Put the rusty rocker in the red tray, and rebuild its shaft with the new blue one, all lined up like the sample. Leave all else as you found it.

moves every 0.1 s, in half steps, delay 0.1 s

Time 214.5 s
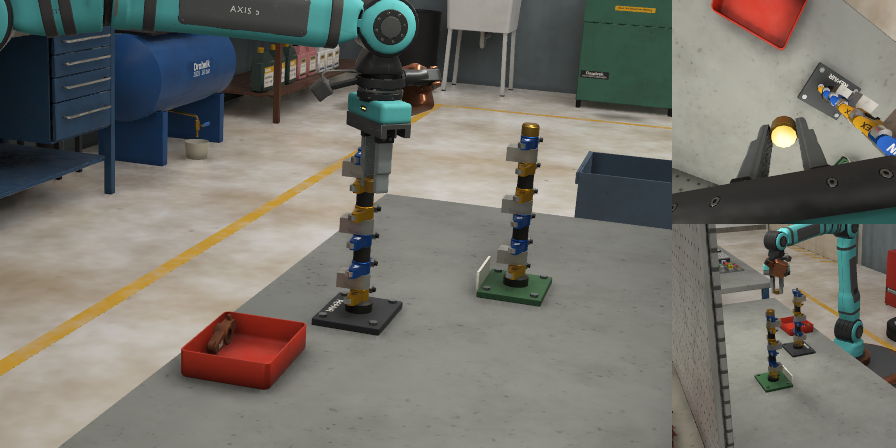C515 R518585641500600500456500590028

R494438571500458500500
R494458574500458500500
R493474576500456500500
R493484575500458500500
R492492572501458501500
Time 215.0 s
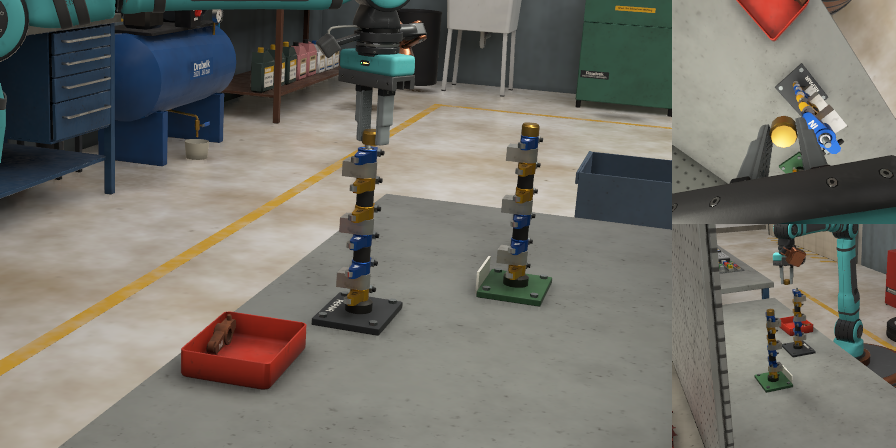C515 R518573658501600500429501570028

R493496569501460501500
R494498556500466500500
R494496541500476500500
R495496522
R497496506502496499500
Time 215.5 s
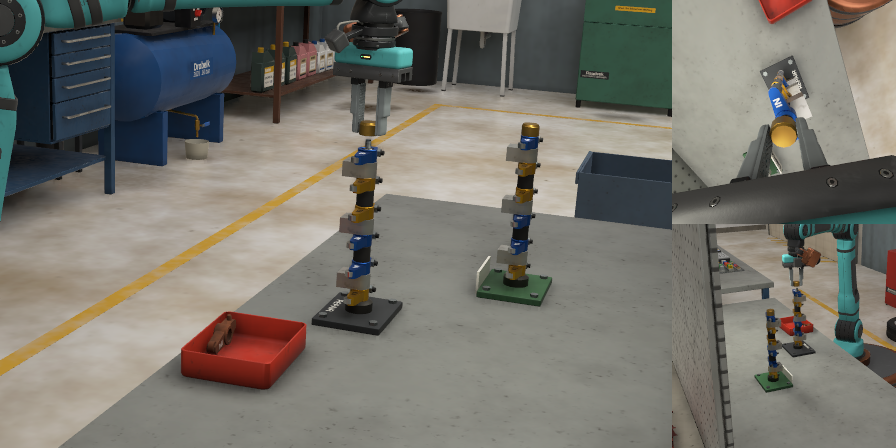C515 R517573671500600499413500549028

hold
hold
hold
R498502501
R496508502
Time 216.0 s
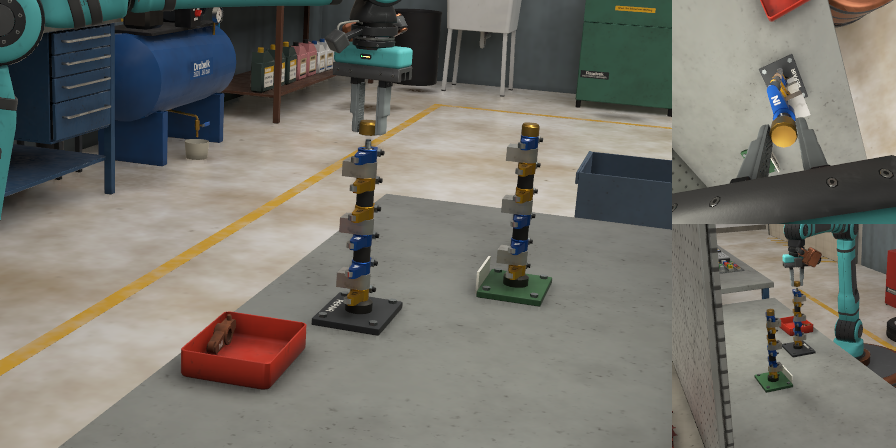C515 R517573672500600500412500548028

R496510502
R497508499
R497506499
R497506499
R497506499
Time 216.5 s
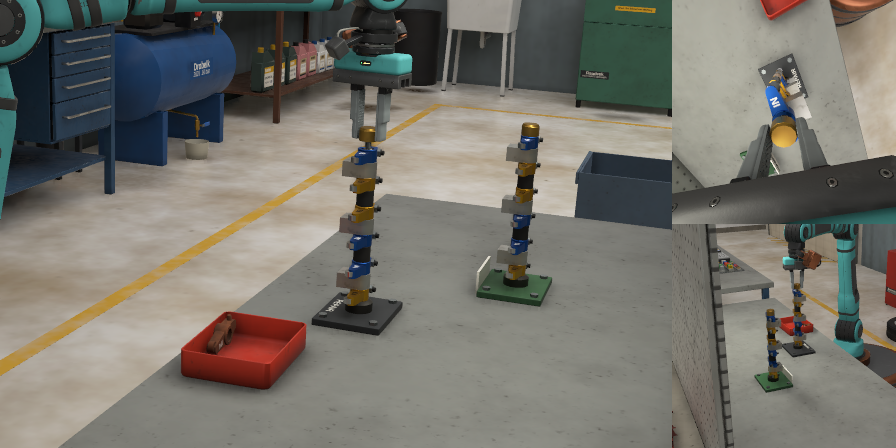C515 R517576672500600500412500548028

R497506499
R497504499
R497500499500500500500
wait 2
R497500499500542500500
R497500499500586500500
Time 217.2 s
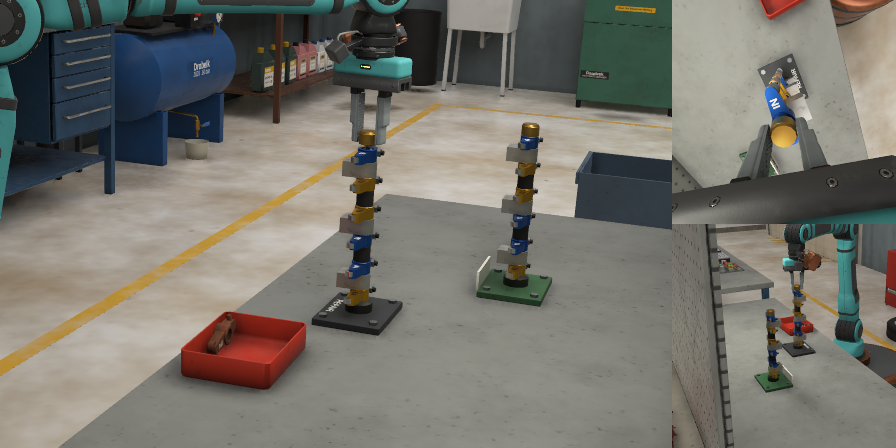C515 R517577672500600500412500548028

R497500499500614500500
R497500500500620500500
R496500499500620500500
R496500500500620500500
R496500501500620500500
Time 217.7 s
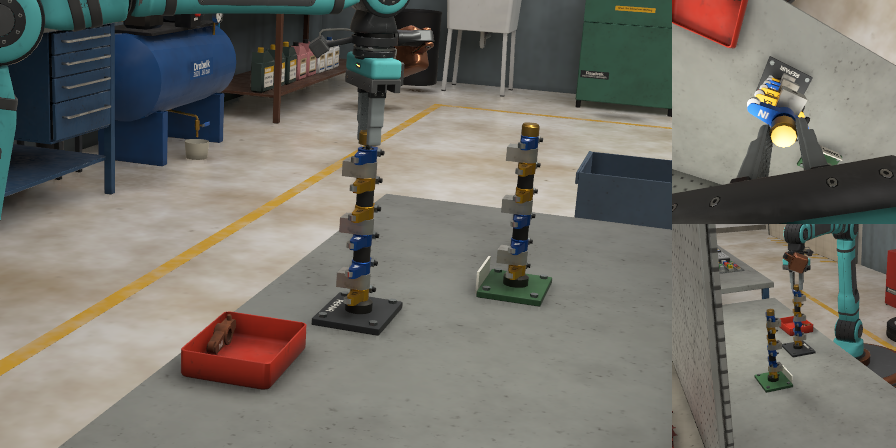C515 R517577672500600500475500597028

R496500500500622500500
R496500501500622500500
R496500501500620500500
R497500502500620500500
R496500501500620500500
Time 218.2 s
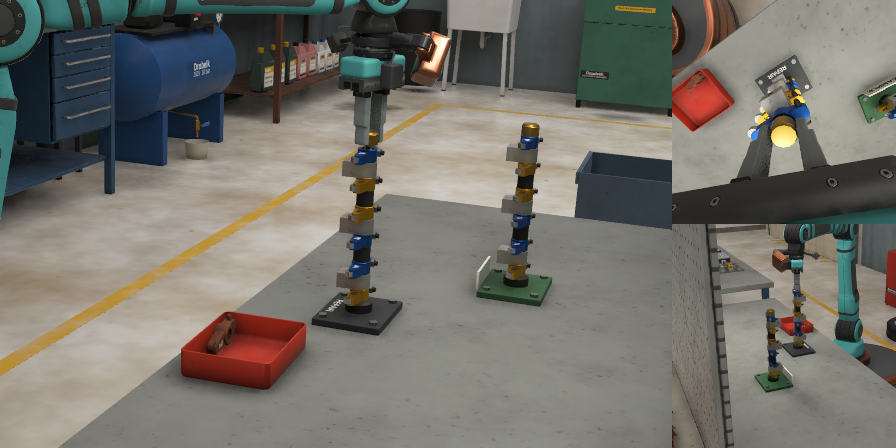C515 R517577672500600500566500575028

R496500502500620500500
R496500503500620500500
R498500501500620500500
R498500502500620500500
R498500502500622500500
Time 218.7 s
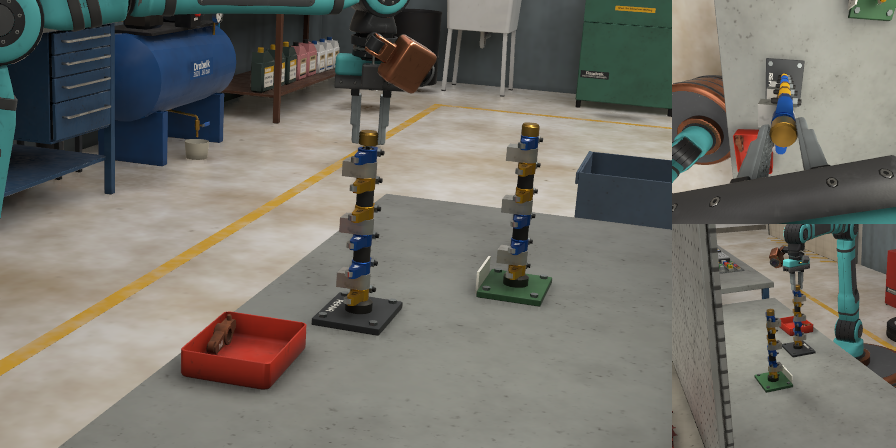C515 R517577672500600500599500488028

R499500503500616500500
R499500503500590500500
R498500501500556500500
R499500501500528500500
hold
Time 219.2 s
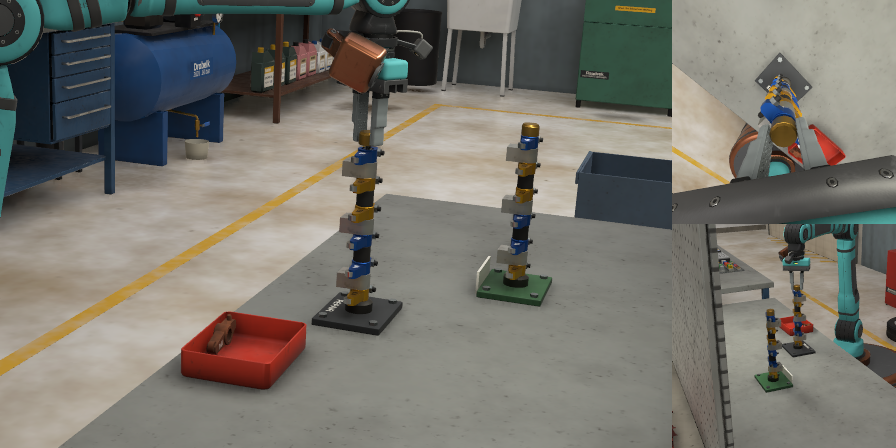C515 R517577672500600500561500421028

hold
hold
R499498502500500500513
R499498502500494500500
R497498500500456500500
